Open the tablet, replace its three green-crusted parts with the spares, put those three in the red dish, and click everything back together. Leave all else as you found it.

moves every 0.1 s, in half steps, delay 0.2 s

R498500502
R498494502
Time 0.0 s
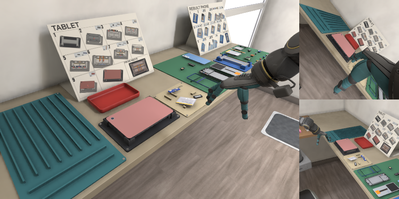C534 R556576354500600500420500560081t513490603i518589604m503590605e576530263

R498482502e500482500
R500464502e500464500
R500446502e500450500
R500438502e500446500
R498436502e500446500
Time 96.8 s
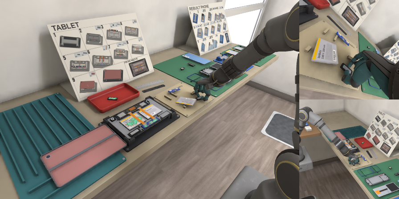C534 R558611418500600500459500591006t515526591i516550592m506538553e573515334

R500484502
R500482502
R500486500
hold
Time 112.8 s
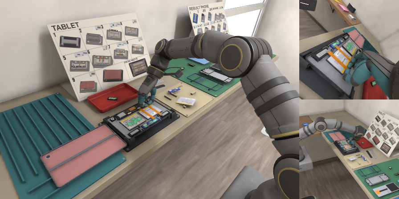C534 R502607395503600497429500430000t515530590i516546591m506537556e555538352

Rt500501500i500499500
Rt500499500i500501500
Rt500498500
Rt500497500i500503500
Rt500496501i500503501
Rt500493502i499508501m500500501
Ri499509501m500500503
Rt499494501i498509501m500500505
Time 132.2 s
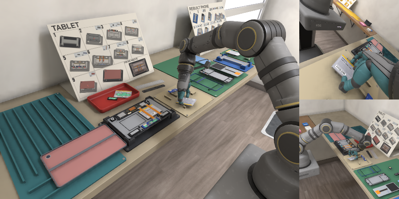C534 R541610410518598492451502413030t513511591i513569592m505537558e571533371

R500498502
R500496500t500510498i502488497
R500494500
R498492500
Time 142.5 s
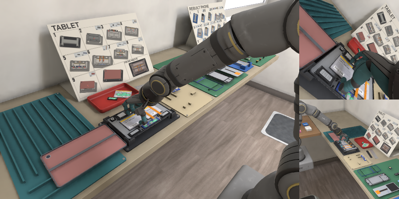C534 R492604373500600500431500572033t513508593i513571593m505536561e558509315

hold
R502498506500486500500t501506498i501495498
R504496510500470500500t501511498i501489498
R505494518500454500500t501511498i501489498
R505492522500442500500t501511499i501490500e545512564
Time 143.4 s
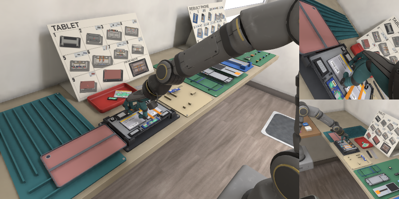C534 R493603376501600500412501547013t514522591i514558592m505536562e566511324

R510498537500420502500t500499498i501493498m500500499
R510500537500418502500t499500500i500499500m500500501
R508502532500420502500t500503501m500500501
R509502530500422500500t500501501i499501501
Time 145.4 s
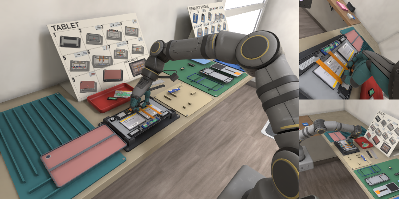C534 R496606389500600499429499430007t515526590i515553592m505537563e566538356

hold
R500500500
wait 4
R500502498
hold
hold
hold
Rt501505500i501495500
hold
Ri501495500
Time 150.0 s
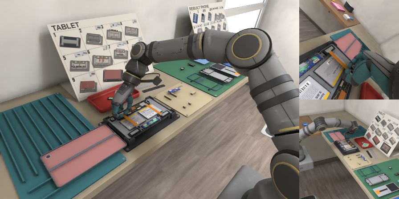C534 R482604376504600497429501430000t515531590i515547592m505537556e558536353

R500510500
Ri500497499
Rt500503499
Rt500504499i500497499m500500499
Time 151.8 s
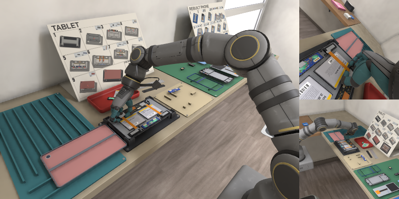C534 R482607375504600497429500430012t514523590i514558591m505537559e558538354

R502498504t500504499i501494499m500500499
R502492502t500504499i501493498m500500497
R500486502
R502478502i501495498m500500497
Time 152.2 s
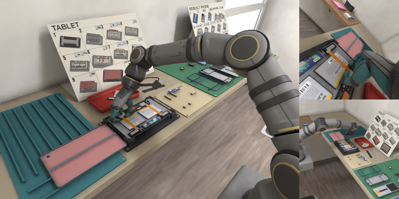C534 R482607375504600497429501430010t515524590i514557591m505537561e558538354

R500480500t500497502i500502502m500499503
Ri499503502m500499503
Rt500497501m500500504
hold
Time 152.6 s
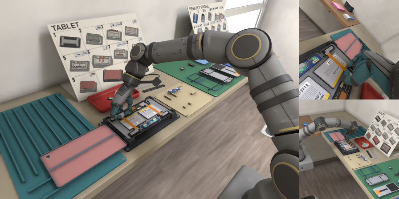C534 R482604376504600497429501430008t515525590i515554591m505536561e558536353

hold
R506492500500518500500t500501500i500499500
R512488499500534500500t500503499i500497499m500500499
R522484497500550500500t500501500i500499500m499500500
R530486495502558502500t500503499i500498499m500500499
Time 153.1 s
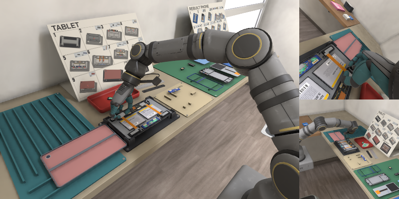C534 R482604375504600497427501431009t515524590i514555591m505536562e558536353

R538488494502566502500t500500501i500499501m500500501
R546492492502572500500t500500499i500499500m501500500
R552494493502576500500t500502499i500497499m500500499
R557496491502578500500t500499500i500499500m500501500
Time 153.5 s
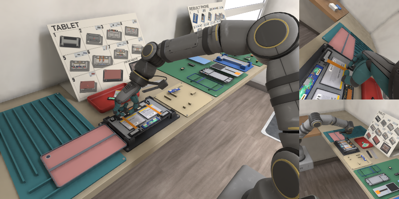C534 R487601375502600497410500457006t515526590i515553591m505536562e566526347

R559500491502580500500t500502500i500497499m500500499
R557502491502580500500t500500501i500501501m500500501
R552504493502580498500
R546506494502576498500
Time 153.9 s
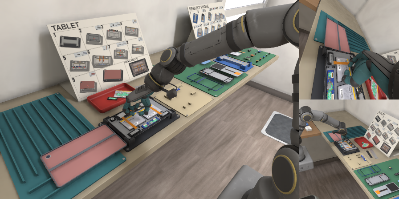C534 R496601373500600498400500507005t515527590i515551591m506537561e573512329

R540508494502572498500
R534508494502568498500
R526510495502560498500
R518510497502552498500
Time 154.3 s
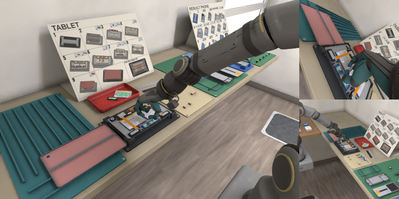C534 R503602372500600498410501544005t515527590i515552592m505536562e572508318

R510506498502536500500
hold
hold
R502500502
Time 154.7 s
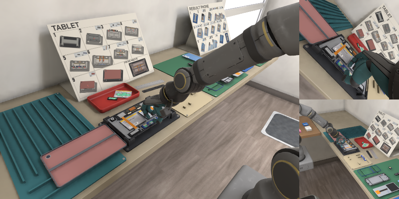C534 R507603371501600500429501571005t515527590i515552592m505536562e569507310

hold
hold
R500510502
R500518502
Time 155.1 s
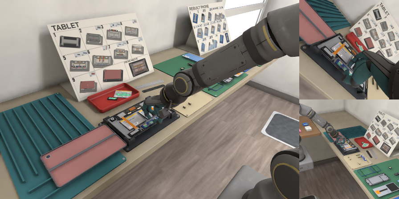C534 R507603371500600500431500572005t515527590i515552592m505536562e569507310

R500522502
R500518500
hold
hold
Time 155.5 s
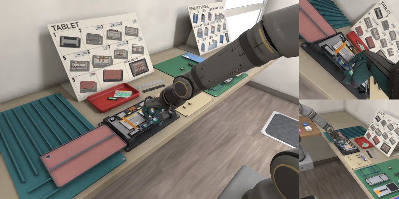C534 R507606371500600500431500572005t515527590i515552592m505536562e568507312

hold
hold
Rt500505500i500496500
hold
Ri500495500
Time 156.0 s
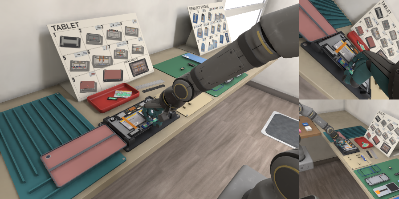C534 R507607371500600500431500572004t515528590i515552591m505536562e568507313

Rt500503500i501496501
Ri501496501
Rt500498500i500500501
Rt500501498i500497498m500500499
R502504500t500504497i500495497m500500497
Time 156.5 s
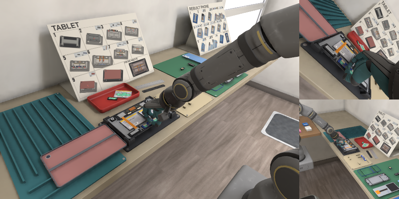C534 R507606371500600500431500572000t515531591i516547592m505536562e568507312

Rt500503498i500496498
Rt501504498i501496498m500500497
Ri501495498m500500497
Rt501505497i501495497
Rt501506497i501493497m500500497
Rt500507497
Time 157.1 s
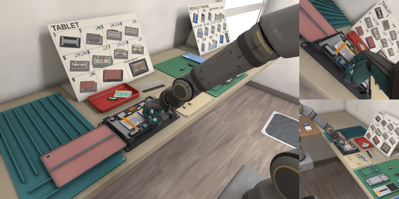C534 R507607371500600500431500572000t515531590i516547591m506537557e568507313

Rt501508496i502492496m500500498
Rm500500498
R502502500i501492496
R500498500
R500494500m500501499
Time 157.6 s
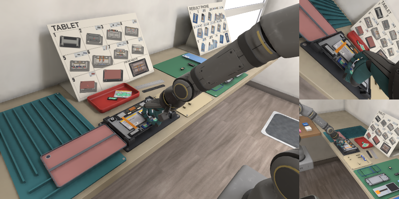C534 R507607371500600500431500572000t516531590i517547591m506537554e568507313

R502490500
R502482502
R502476500
R500478502
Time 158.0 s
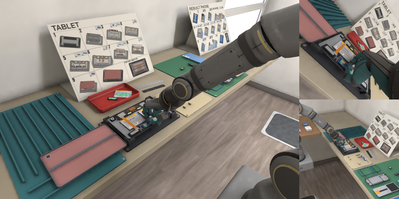C534 R507605371500600500431500572000t515531590i515547592m506538553e568507312

hold
R500492502
hold
hold
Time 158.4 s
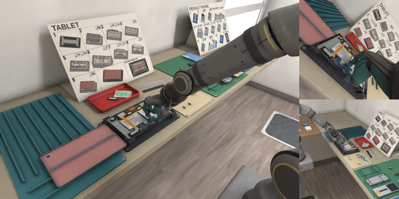C534 R507603371500600500431500572000t515531590i515547592m506538553e569507310

hold
R486496509500510500500
R469490523498520500500t501507497i502493496m500500499
R446488537500530500500t501506497
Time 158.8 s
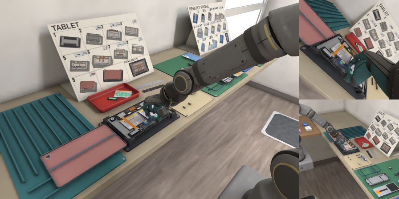C534 R507602371500600500431500573000t515531590i515547592m506538553e569507310

R429488553500536500500
R413492564502540502500i500494496
R400494573502544502500t500505497
R394496579502546500500
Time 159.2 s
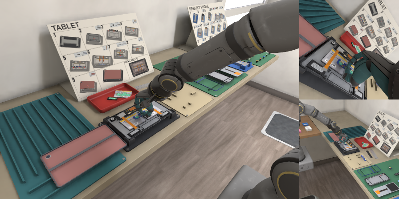C534 R498601377501600499443501582000t515531590i517547592m506538552e565508314

R390500581502546500500
R390504579502546500500t501506497i501495497
R392508575502546502500
R403514567502544502500
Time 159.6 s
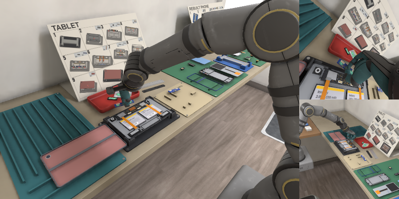C534 R478600392501600499470501595000t514531590i516547592m506538552e546519327

R417518558502542502500
R438524543502538502500
R459526530500532500500
R477520517500522500500
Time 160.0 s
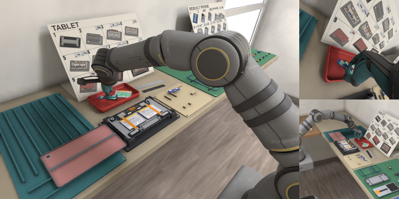C534 R464603402500600500494500600000t515531590i516547592m506538552e531536334

hold
hold
R500500502502500502500
hold
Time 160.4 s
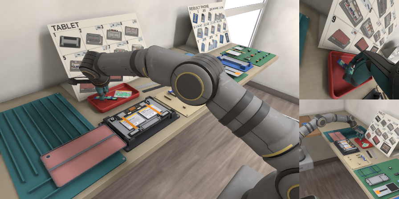C534 R461606404500600500503500600000t515531590i516547592m506538552e527544335

hold
hold
R502514500
R502528500
R502534500
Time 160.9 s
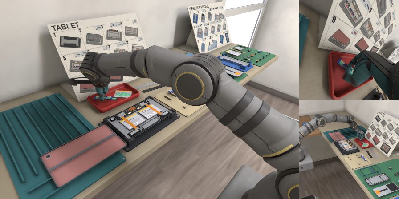C534 R461606404500600500503500600000t515531590i516547592m506538552e527544335

R500528500
R500518500
R500508500
hold
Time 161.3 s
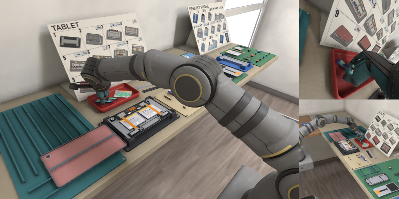C534 R461610404500600500503500600000t515531590i516547592m506538552e526545335

hold
R502502500498500500500t501503499i501497499
Rt500500501i500499500
Rt500499500i500501500
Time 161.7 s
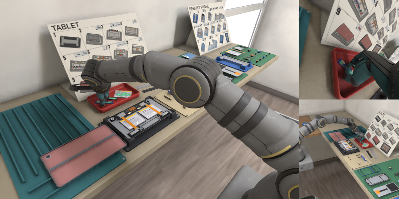C534 R461611404500600500503500600000t515531590i516547592m506538552e526545335

Rt500498500i500502500
Rt500497500i500503500
Rt500496500i499504501
R500500502t500498500i499505501
hold
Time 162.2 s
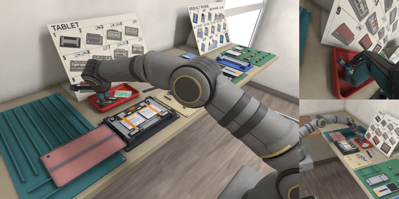C534 R461611404500600500503500600002t515529591i516548591m506538552e526545335

Ri499504501
hold
R502496500i499503501
R502490500
R502478500
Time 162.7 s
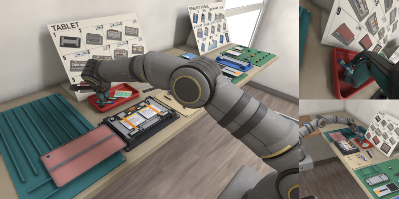C534 R461611404500600500503500600005t515527590i515552591m506538552e526546335

R500464502m500499502
R500464502i500499500m500499506
R502476502m500499507
R502488500m500499506
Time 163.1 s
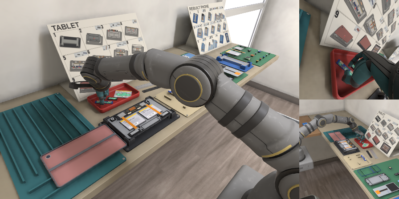C534 R461608404500600500503500600006t515527590i515554592m506537553e527545335

Rm500500504
Rm500501503
hold
R502496502
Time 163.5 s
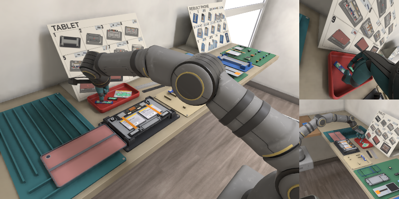C534 R461606404500600500503500600005t515527590i515553592m506536561e527544335

R514488507500494502500
R531478514500486502500e538454510
R557474521500478504500e558432511
R577476528498474504500
R599480533498470506500
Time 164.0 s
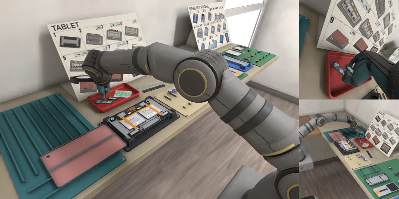C534 R463604405499600500499500600005t515527590i515553592m506537562e532538336

R614484540496468506500
R624488544496468506500
R628492546496466506500
R628496546496466506500
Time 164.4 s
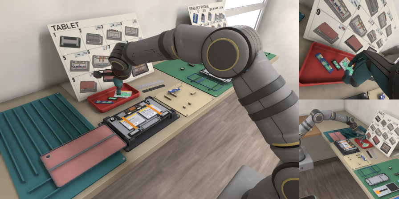C534 R477601410497600498484501599005t515527590i515553592m506537562e542528337

R630498546496464506500
R630502548496464506500
R628506548496464506500
R626508548496466506500
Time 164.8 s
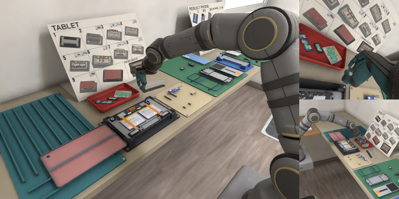C534 R501600418494600494462503593005t515527590i515553592m506537562e564522342

R622512546494466506500e618542542
R610516541494468504500e606550539
R594522537496470504500
R571526527496472504500
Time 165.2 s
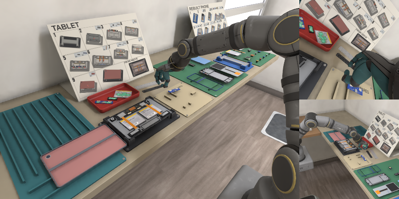C534 R519602425493599491447504584005t515527590i515553592m506537562e578525347

R549530518496476504500
R528522509
hold
R504504502500498500500
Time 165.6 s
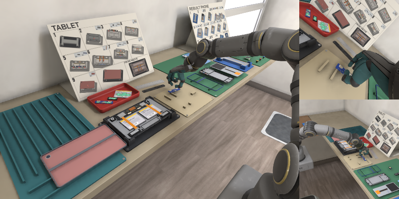C534 R532605430492599487433505574005t515527590i515553592m506537562e591534353

R500502500
hold
hold
hold
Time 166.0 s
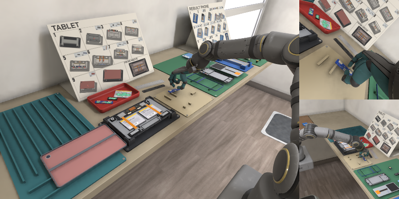C534 R534607430492599486431505572005t515527590i515553592m506537562e592536354

R496500498502500500500
R494504498504502498500
R494510498
R496516498
R498516498
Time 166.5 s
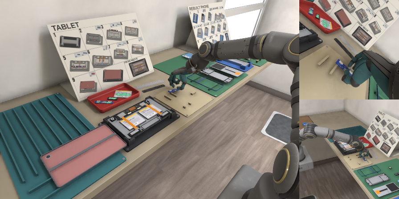C534 R533608430493599488431504573005t515527590i515553592m506537562e592536353

R500514498
hold
hold
R500502500
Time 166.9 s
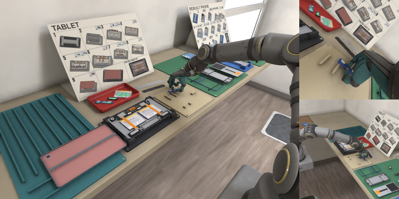C534 R533610430493599488432504573005t515527590i515553592m506537562e592536354

hold
hold
hold
Rt500501500i500497500
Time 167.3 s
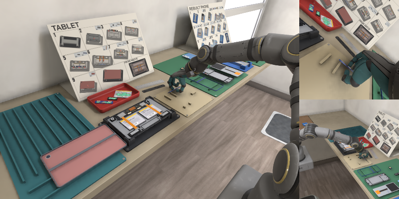C534 R533611430493599488432504573005t515527590i515553592m506537562e592536354

Rt500504500i501495500
Ri501495500
Ri501494500
Rt500501500i500498500
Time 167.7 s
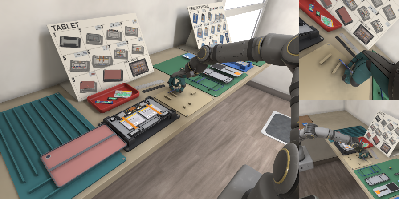C534 R533611430493599488432504573002t515529591i515550592m506537562e592536354

Rt500500499i500498498
Rt501503498i501496497m500500498
Rt501505497i501494496m500500497
Rt500505497i501494497
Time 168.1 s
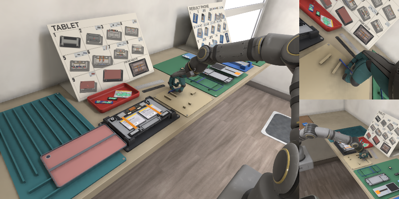C534 R533611430493599488432504573000t515530590i515547592m506537562e592536354

Ri501495498m500500497
Rt500504498
Rm500500497
hold
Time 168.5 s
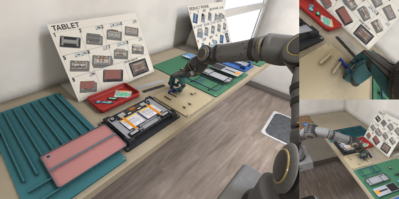C534 R533611430493599488432504573000t515532589i516545591m506537558e592536354

Rm500500497
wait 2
Rm500501498
R500496500
R500494500
R500490502
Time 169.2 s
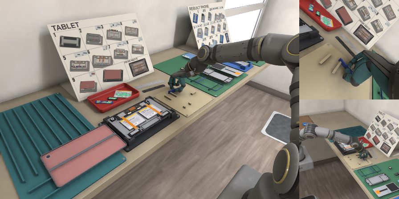C534 R533611430493599488432504573000t515532589i516545591m506537554e591536354

R500486502
R502480502
R502476502
R502480502
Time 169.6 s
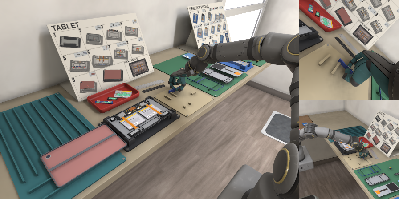C534 R533609430493599488432504573000t515532589i516545591m506538553e591536353

hold
hold
hold
hold
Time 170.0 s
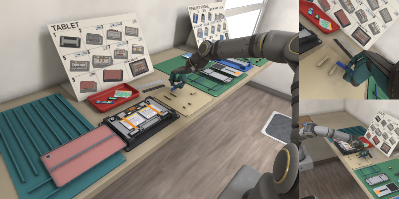C534 R533606430493599488432504573000t514532589i516545591m506538553e591535353

R494498504503494486500t501503499i500497499
R488498509505490470500t500501500i500499500
R483500511508488458500t500499500i500501500
R484504509510488454500t500498500i500502500
R490504506508492466500t500497499i500502499
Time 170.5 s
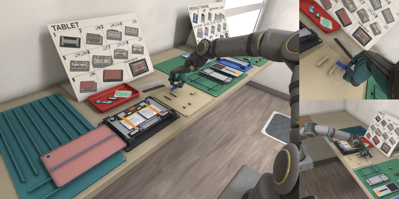C534 R533606431500599489430508571000t514532589i516545591m506538553e588534353

Rt500497500i500503500
Rt500497500i500504500
Ri499504501m500499504
Rt500499501i499503500m500498506
